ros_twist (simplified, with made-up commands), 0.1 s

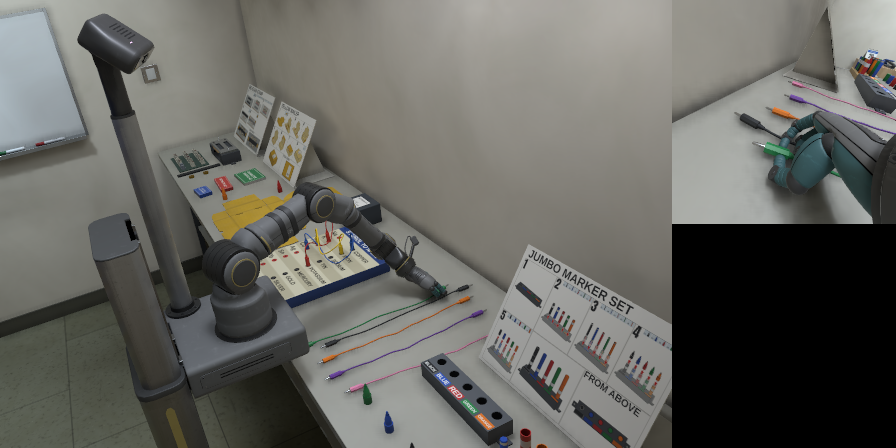R 621 43 -1, 54 1 -84, 1 -100 0, 2, tips 14 27 90, 18 47 92, 6 36 56. Base. Camera -114 -1189 981, 31 84 -45, 90 -41 -14

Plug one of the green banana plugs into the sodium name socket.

twist: {linear: {x: 0.000, y: 0.000, z: 0.000}, angular: {x: 0.00, y: 0.00, z: 0.00}}
gripper: {position: 0.000}
thumb: {thumb_x: 0.003, thumb_y: 0.012, thumb_z: -0.005}
index: {index_x: 0.000, index_y: 0.000, index_z: 0.000}
middle: {middle_x: 0.000, middle_y: 0.000, middle_z: -0.012}
cmd_vel: {linear: {x: 0.000, y: 0.000}, angular: {z: 0.00}}
